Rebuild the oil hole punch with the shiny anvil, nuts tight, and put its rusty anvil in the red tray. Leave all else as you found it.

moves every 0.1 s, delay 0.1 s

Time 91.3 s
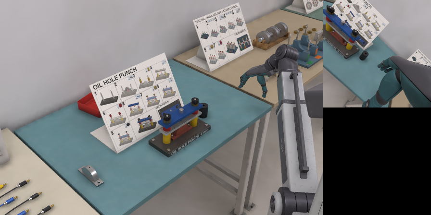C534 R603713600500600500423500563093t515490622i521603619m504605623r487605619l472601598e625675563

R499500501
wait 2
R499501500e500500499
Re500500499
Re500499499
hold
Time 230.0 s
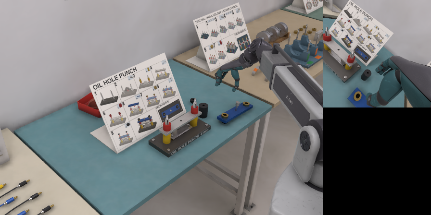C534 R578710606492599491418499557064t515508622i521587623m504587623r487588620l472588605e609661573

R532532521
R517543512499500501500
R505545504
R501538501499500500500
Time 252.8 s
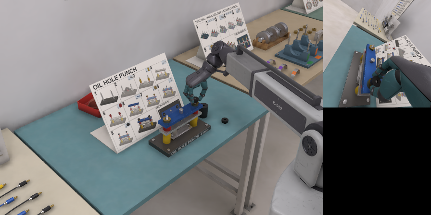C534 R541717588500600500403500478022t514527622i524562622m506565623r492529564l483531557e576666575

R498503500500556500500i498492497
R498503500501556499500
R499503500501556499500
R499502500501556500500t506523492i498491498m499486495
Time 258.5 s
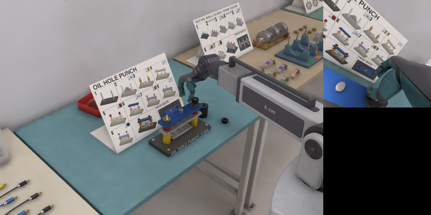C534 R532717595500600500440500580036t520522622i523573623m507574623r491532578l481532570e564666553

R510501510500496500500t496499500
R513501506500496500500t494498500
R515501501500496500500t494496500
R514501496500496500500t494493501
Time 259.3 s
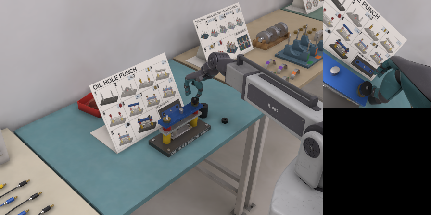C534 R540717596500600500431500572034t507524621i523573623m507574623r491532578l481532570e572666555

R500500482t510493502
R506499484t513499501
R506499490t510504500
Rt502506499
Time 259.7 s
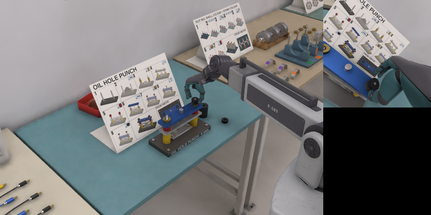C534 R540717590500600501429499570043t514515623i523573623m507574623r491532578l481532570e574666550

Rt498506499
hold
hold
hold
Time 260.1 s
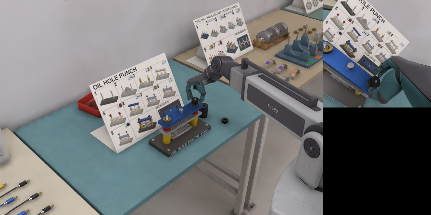C534 R541717589500600500429500570037t515521622i523573623m507574623r491532578l481532570e574666549

R500500501
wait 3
R494502507
R488503511
R484503506499498500500
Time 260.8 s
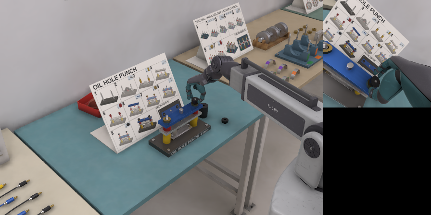C534 R540717590500600500429500570039t515519622i523573623m507574623r491532578l481532570e572666552

R484501499500497500500t500507500
R483501499500496500500t502512499
R483502503500496500500t501515499
R487501508500496500500t500516498
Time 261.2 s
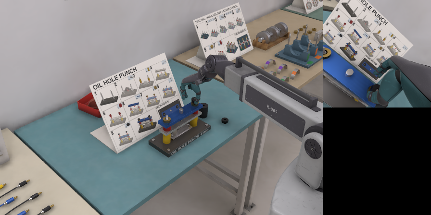C534 R535717590500600500426500568046t516513623i523573623m507574623r491532578l481532570e569666552

R492500512501496501500t498513498
R498500515501496501500
R502501515500496500500t499498500
R507501512500496500500t499494501
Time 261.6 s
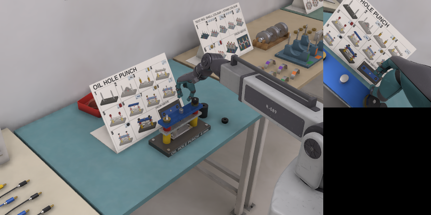C534 R531718594500600500423500564029t516529621i523573623m507574623r491532578l481532570e566666557

R511500509500496500500
R513500503500496500500t499495501
R514500499500496500500t499493501
R512501493500496500500t499491501
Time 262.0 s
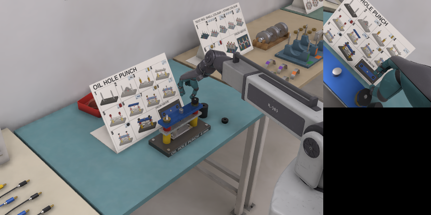C534 R535718598500600500419500559030t516528621i523573623m507574623r491532578l481532570e570666562

R508501488500496500500t500490501
R503501483499496500500t502489502
R497501482499496500500t505489502
R491501482500496500500t510492502
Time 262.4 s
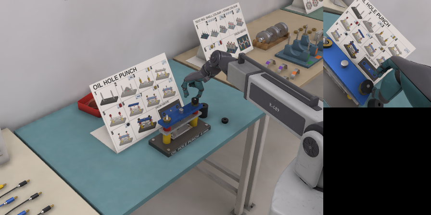C534 R539718594500600500415500553038t506520621i523573623m507574623r491532578l481532570e574666559

R486500485500496500500t513499501
R483500491500496500500t513506500
R482501498500496500500t509511499
R486501505499496500500t503512498
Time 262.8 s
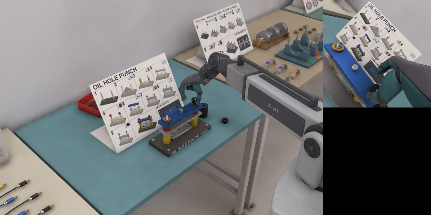C534 R534718589500600500413500549048t518510623i523573623m507574623r491532578l481532570e571666556

R490500509499496500500t498507499
R495500512500496500500t495504500
R499500514500496501500t495501500
R505501514500496501500t494500500
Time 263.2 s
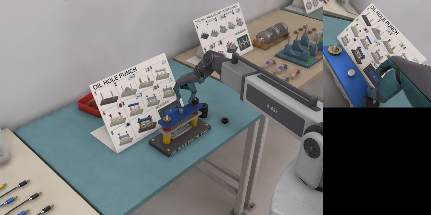C534 R530718592500600500410500543035t520523622i523573623m507574623r491532578l481532570e568666563

R509501513500496500500t493499500
R513501508500496500500t493497500
R514501502500496500500t494494501
R513501495500496500500t497493501
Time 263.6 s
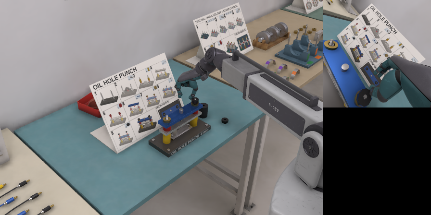C534 R534718596500600500407500538032t513526621i523573623m507574623r491532578l481532570e571666567

R510501490500496500500t500494501
R506501486500496500500
R501501484500496500500t505494501
R495500482500496500500t509495502
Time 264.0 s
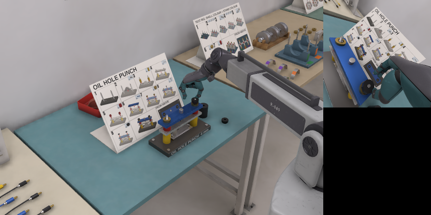C534 R538718593500600500405500532037t505521621i523573623m507574623r491532578l481532570e575667564

R490500483499496500500t513499501
R486500487499497500500t516506501
R483501493500497500500t514512499
R483501501500496500500t507515498
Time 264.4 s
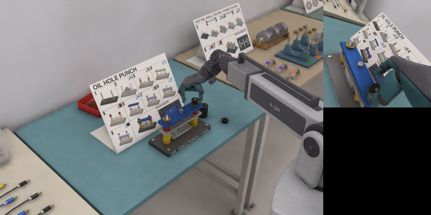C534 R535718587500600500404500527048t515510623i523573623m507574623r491532578l481532570e573667561

R486500507500496500500t500509499
R492500512500496500500t496502500
R497500514500496500500t495499500
R502500514500496500500t496498500
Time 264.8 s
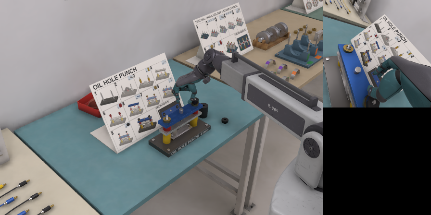C534 R530718589500600500402500522034t519524622i523573623m507574623r491532578l481532570e568667564

R506501514500496500500t494497500
R511501511500496500500t494496501
R514501507500496501500t494494501
R520501502500496501500t496492501
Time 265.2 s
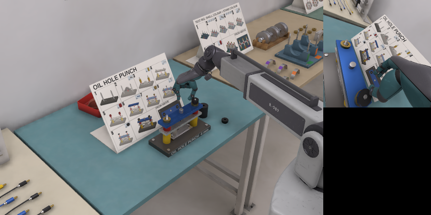C534 R531718594500600500401500516031t516527621i523573623m507574623r491532578l481532570e569667571

R524501498500496500500t498492501
R520501488500496500500t501493501
R512500481500496500500t502499500
R505499485t503502500
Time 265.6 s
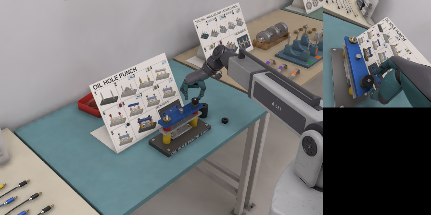C534 R540718593499600500401499510039t512519622i523573623m507574623r491532578l481532570e577667570

Rt502503500
R500500500499500499500
hold
hold
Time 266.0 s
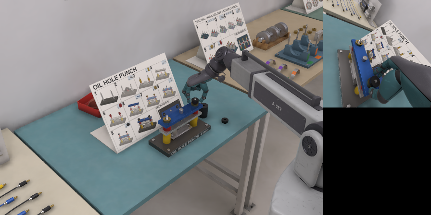C534 R541718589500600500400500508036t514522622i523573623m507574623r491532578l481532570e578667567

R499500500500503500500t500502500i500494500m500498500
R499500500500505500500t500505500i500491500m500495500
R500500500500506500500i500491499
R500500500500506500500t500505500i500492499m500495500
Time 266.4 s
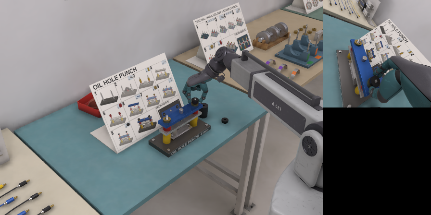C534 R541718589500600500401500513029t515524622i524566623m507570623r491532578l481532570e578666566

R499500500500505500500t500499500i500498500m500495500
R499500500500503500500m500495500
R500500500500502500500t501502500i500498500m500499500
Rt503525492i498487497m499490496r500499498l501500499
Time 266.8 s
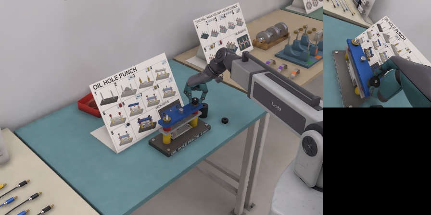C534 R541718589500600500402500519027t514524622i524564623m507566623r491532578l481532570e578666564

R500500501500501500500t505540481i497478493m499481491r500499496l502499496
R500500501500502500500t506541478i496477492m499479489r500499496
Rt506542478i495476491m499478489r500499496l502499496
R499500501500504500500i495476491m498477489r500499496l502500496
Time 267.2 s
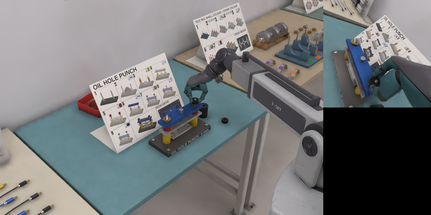C534 R541718589500600500402500521021t515528622i524563623m508565623r492531575l483531566e578667563

R500500501500520499500t506544475i498473490m495476488r500499496l501499496
R501500502500538499500t507549469i499471488m497474486r500499496l501499496
R501500502500547500500t507551464i498468486m500473484r500499496l500499496
R501500501500548500500t507551464i496468486m497471483r500499496
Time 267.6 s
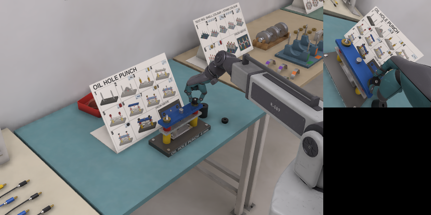C534 R541718589500600499416501554020t516528622i523562623m507565623r492529570l484530561e576666553

R501500501501548499500r500499496
R501500500501548499500r500500496l500501499
R501500500500549499500
R501500500500548499500
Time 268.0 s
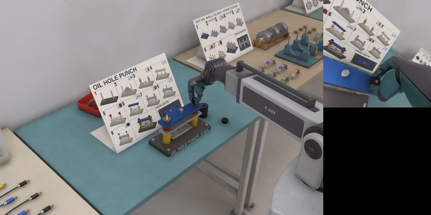C534 R541718589500600499461500592020t514529622i524562623m507566623r492528567l483530558e568666544

R502500500500541499500t510550465m498469482r500500497l501501499
R502500500500535499500
R503500500500531499500
R503500499499528499500
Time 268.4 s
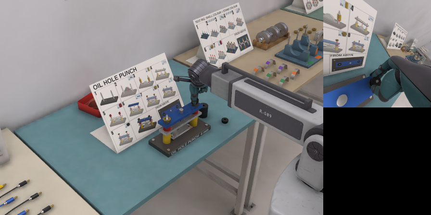C534 R540718589499600500519500598019t511529621i524561623m506567623r492529564l483531556e554666541

R503500499499518499500
R503500498499508499500t514549465i494470487m498467481
hold
hold
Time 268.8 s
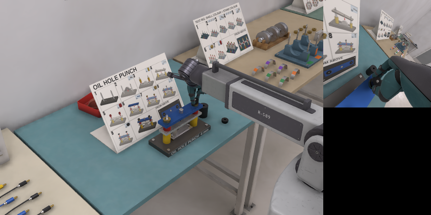C534 R540718590499600501544500590019t509530621i524560622m507567623r492529564l483531556e548666543

R503500498499500499500t513542476i495478491m498474487
Rt504516495i498492498m499491497r500500499
R503500498499499500500t499500500i500501500m501500500r500500501
R503499499499496500500t499500500m502501500r499500500
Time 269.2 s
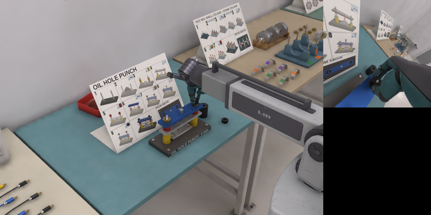C534 R540718589500600501543500590021t510529621i525562623m506568623r492529564l483531556e548666543

R502500499499479500500t499500500i499500500m501500500r500500499
R501500499499460500500t499500499m500500499r500500499
R502500499500449500500t499498499i499501500m500503499
R501500500501447501500t501495499i499506500m500507500r500500503l500499504
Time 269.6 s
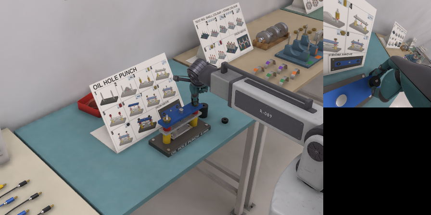C534 R541718589501600499497501600027t509526621i525566623m507570623r492529565l483531556e560666541

R500500500500447501500t504494500i499510499m500508500r500499505l499500505
R500499500500447501500t505496501i499510499r499502509l499500509
R500499501500447501500t504499501i499503499m499501500l500500505
R500499502500451502500i500499500m499499500r499503507l500501508
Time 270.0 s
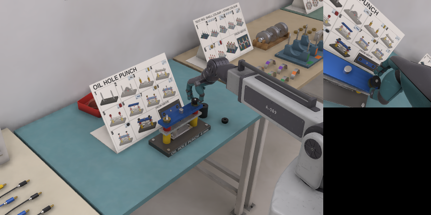C534 R541718589502600500429501571041t514521622i524576623m507578623r492530573l482531564e574666550

R500499502500468502500t501501500i500497500m500497500r500501503
R500500501500486502500m500497500r500501503l500501505
R500500500m500497500
Rl500501502
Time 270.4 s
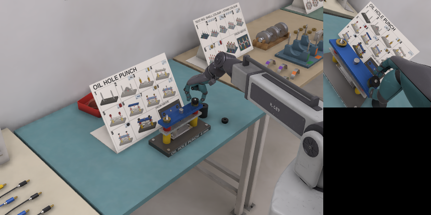C534 R541718589500600500412500547037t514521622i524573623m506575623r492531578l482532569e577666556

R499500501t501501500m500498500
R499501501500501500500t501504500i500497500m500495500
Rm500495500
R499500500500502500500t500504500i500497500m500495500
